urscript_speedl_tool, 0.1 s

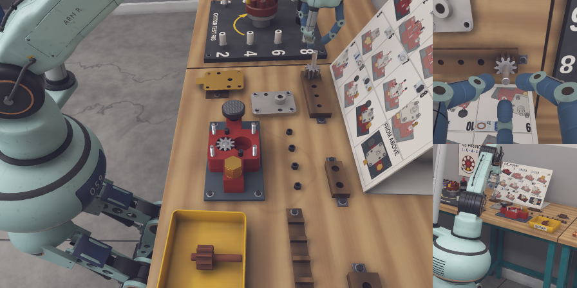R 207 416 733, -1 100 1, 54 0 84, 28, tips 0 -22 146, 19 11 147, -19 11 146. Base. Camera 1359, -5 72 69, 100 7 0

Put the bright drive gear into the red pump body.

speedl(in_tool([-0.017, 0.018, 0.109, 0.00, 0.00, 0.00]), a=5)
rq_move(205)
set_thumb([0.000, 0.000, 0.000])
set_index([0.000, 0.000, 0.000])
set_middle([0.000, 0.000, 0.000])
set_base([0.000, 0.000, 0.00])
